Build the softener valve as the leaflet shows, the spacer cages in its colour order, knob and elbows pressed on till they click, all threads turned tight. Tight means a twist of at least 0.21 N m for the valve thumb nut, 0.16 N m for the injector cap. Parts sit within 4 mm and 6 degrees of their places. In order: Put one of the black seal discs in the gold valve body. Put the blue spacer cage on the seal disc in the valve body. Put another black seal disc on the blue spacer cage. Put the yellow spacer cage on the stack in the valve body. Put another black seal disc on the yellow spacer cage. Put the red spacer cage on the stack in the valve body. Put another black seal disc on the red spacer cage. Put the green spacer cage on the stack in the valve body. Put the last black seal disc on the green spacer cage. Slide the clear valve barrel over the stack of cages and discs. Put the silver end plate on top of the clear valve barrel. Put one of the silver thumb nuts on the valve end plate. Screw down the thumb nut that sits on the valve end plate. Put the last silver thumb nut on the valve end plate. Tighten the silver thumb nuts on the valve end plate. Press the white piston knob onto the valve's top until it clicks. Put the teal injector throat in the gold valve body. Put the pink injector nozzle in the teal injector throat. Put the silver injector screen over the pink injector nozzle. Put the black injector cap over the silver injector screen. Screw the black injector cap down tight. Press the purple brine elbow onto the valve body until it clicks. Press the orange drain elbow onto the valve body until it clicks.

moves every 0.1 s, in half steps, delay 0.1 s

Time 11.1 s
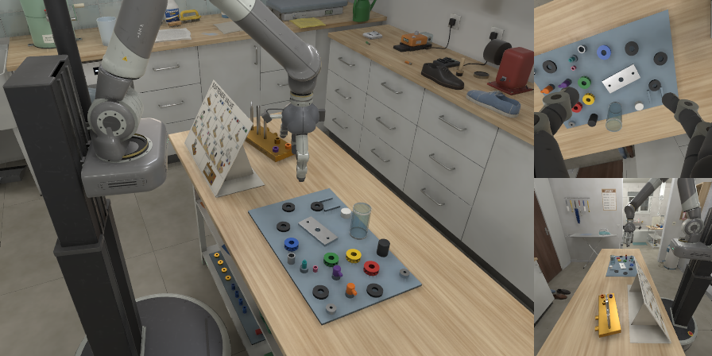C535 R522667504500600500495500600113t500429676i530624657m500566679r470624657e444537503

R539538395498504499500i500500499r500500499
R536548402498504499500
R525552428i500503497r500503497
R516550457499502497500
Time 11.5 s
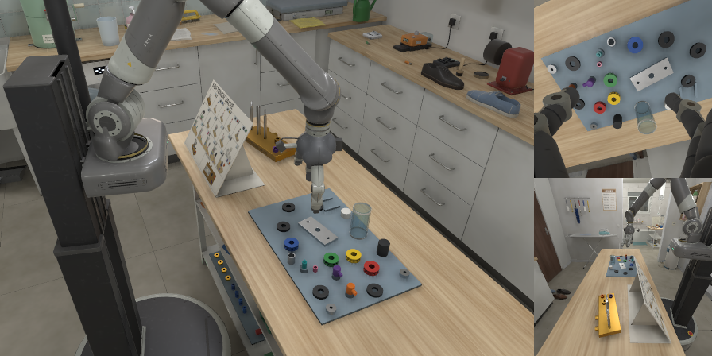C535 R530677483499600500497500600114t500430676i530620661m500567678r470620661e456544496

R507532483i500505496r500505496
Ri500505496r500505496
R499500502i500503497r500503497
R497500501500500500500i500500499r500500499
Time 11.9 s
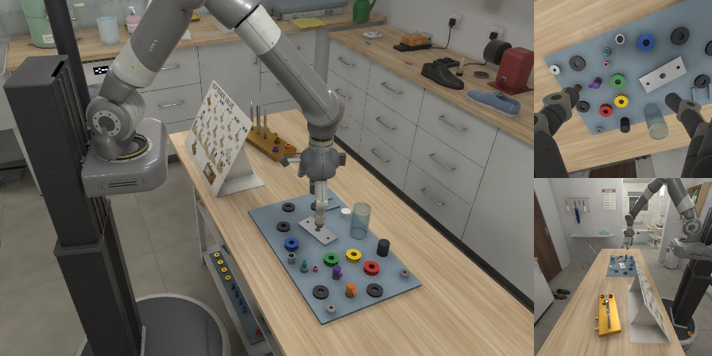C535 R531681481500600500498500600114t500430676i530625657m500568678r470625657e459546494

R500500500i500501499r500501499
Ri500503497r500503497
Ri500503497r500503497
Ri500504497r500504497
R499504508t500507500i500503498m500494500r500503498
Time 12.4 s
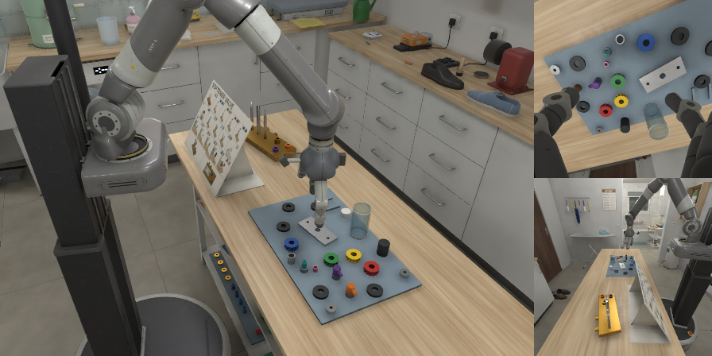C535 R531681481500600500498500600114t500430676i530622660m500568678r470622660e459546494

R493516527t500512500m500489500
R488532551500502500500m500489500
R482546575t500508500m500489500e514508538
R479556589500504500500t500505500m500489500
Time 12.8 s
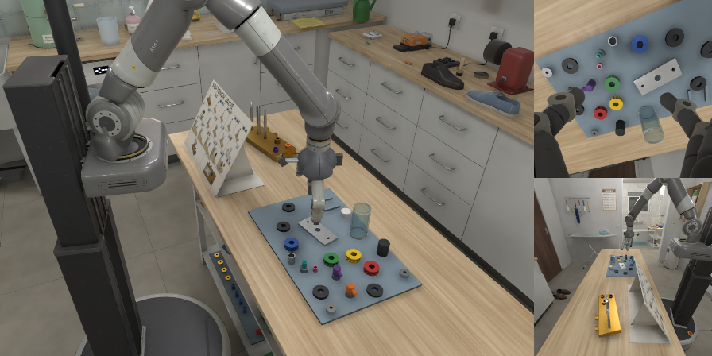C535 R529686489500600500499500600094t500440676i530624658m500557678r470624658e461547499

R475560596500506500500t500505500m500489497
R475562596500506500500t500506500m500488491
R477560597501504498500t500508500m500488486
R477562599501504498500t500511495m500495493
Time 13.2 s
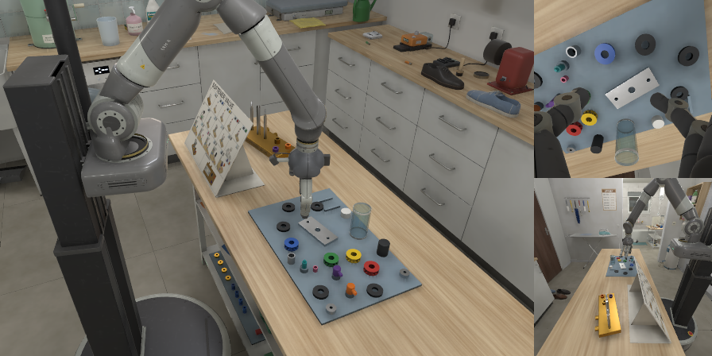C535 R523700509500600500503500600073t500445676i530624658m500542673r470624658e466552510

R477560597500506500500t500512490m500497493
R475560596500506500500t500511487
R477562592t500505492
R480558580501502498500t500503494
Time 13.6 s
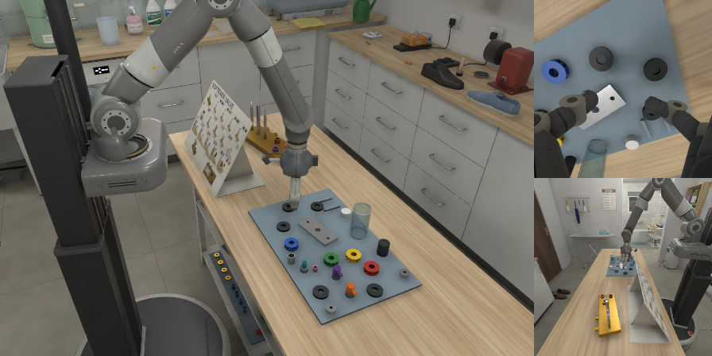C535 R518715533500600499507501600053t500460665i530624658m500537663r470624658e471560524

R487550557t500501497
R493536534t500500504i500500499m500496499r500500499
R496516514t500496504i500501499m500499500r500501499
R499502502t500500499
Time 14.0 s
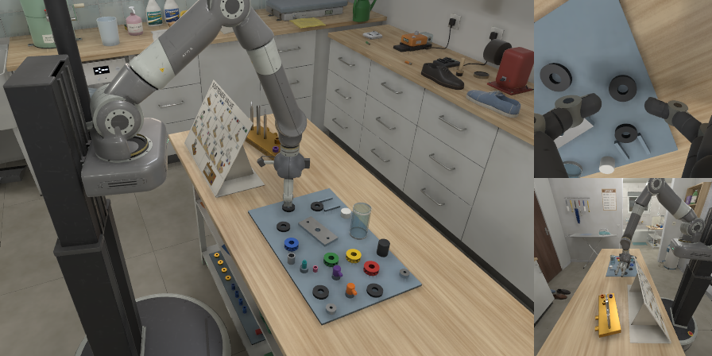C535 R515724542500600499508501600051t500461663i530622659m500535663r470622659e474565531

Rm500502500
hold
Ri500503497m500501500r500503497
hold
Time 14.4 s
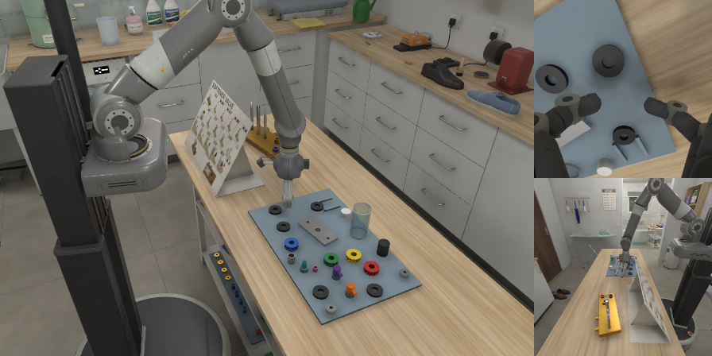C535 R515723542500600500507500600052t500461661i530623659m500537663r470623659e474565531

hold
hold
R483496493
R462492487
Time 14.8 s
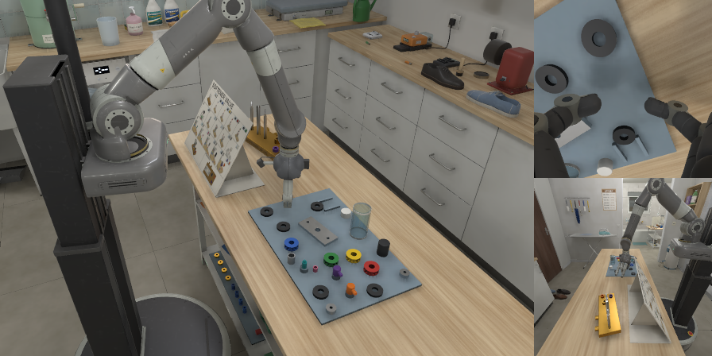C535 R515723542500600500507500600052t500461661i530622659m500537663r470622659e473564530

R443488481
R436488478
R449500483
R470514490
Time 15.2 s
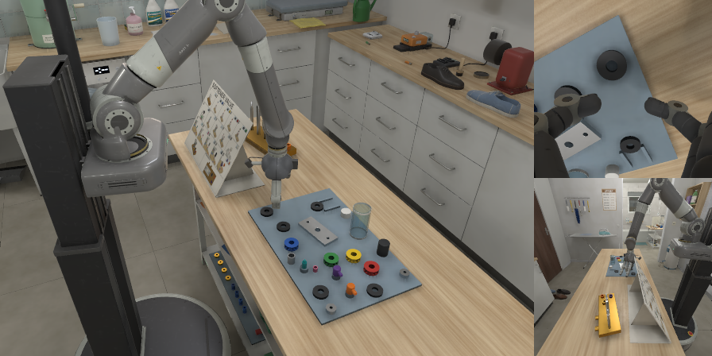C535 R503721538501600500507500600052t500461661i530622659m500537663r470622659e469559528

R487514495
hold
hold
hold
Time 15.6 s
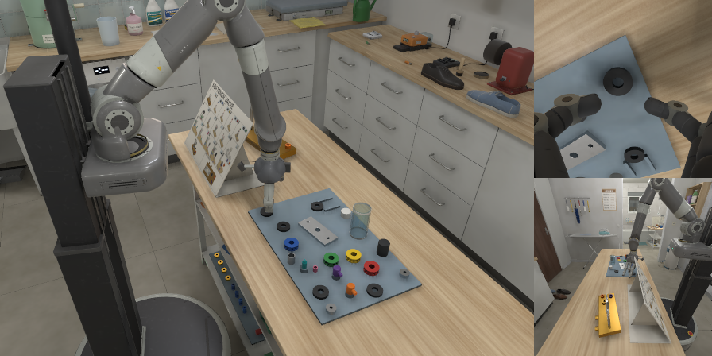C535 R500723537500600500507500600052t500461661i530622659m500537663r470622659e470560528

R491490496
R483484495502502501500
R483496495
R489510495
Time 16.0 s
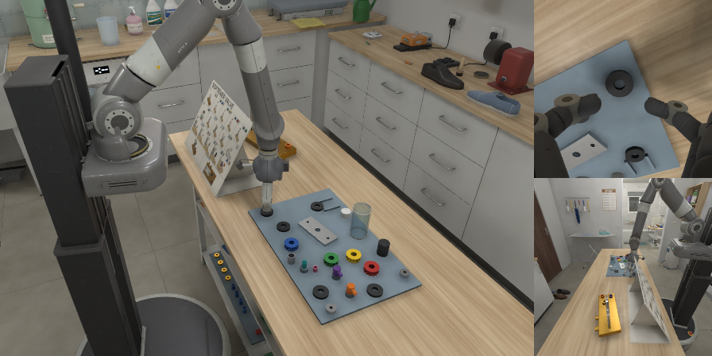C535 R498721536500600501508499600052t500461661i530622659m500537663r470622659e469558527

R496512498
hold
hold
hold
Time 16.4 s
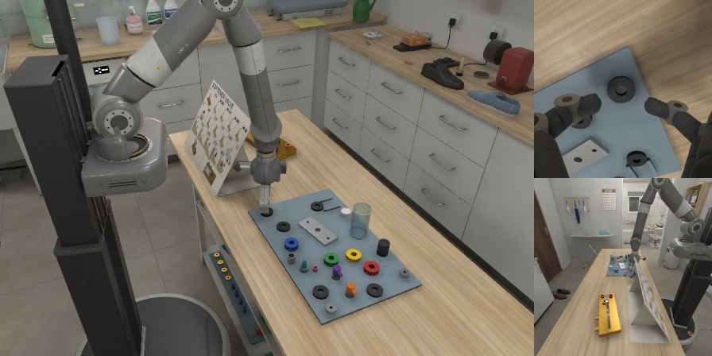C535 R497723536500600501508499600052t500461661i530622659m500537663r470622659e470559527

R502522501
R502544501
R500548500
R500536500
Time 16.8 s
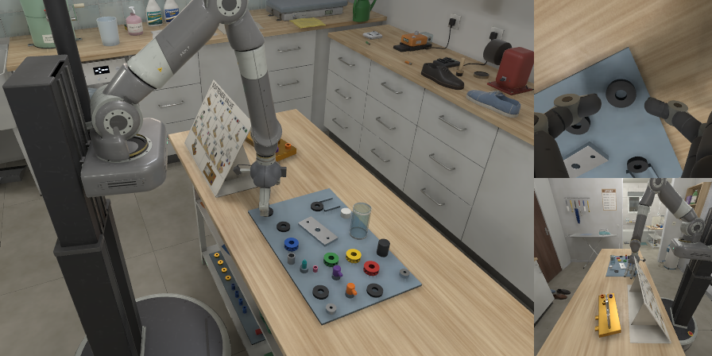C535 R497729536500600500508500600052t500461661i530622659m500537663r470622659e475565528

R498520499498500499500
hold
hold
Rt500504498i500502498m500495498r500502498
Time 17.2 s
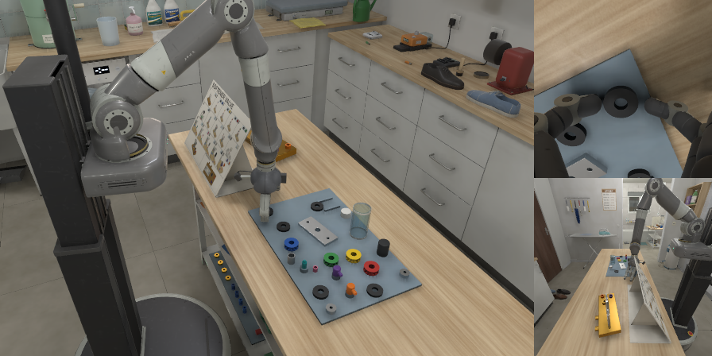C535 R497732536500600500508500600051t500462660i530622659m500536662r470622659e475567530

hold
Rt500504498m500495498
Rt500503499i500503497m500497499r500503497
Rm500494499
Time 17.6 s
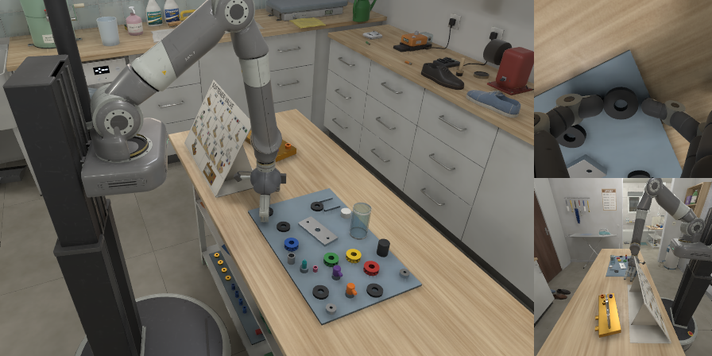C535 R497733536500600500508500600043t500465658i530621660m500532660r470621660e476567530

Rm500495500
Rt500496501m500495500
Rt500504499m500496498
Rt500510497i500500499m500489495r500500499
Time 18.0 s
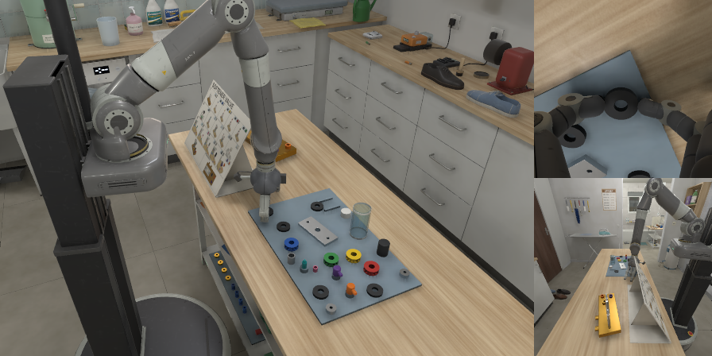C535 R497733536500600500508500600039t500465658i530621660m500527660r470621660e476567530

Rt500512496i500495504r500495504
Rt500509497i500493505m500492496r500493505
Rt500509497i500495504m500490496r500495504
R502498501t500509497i500497502m500488496r500497502
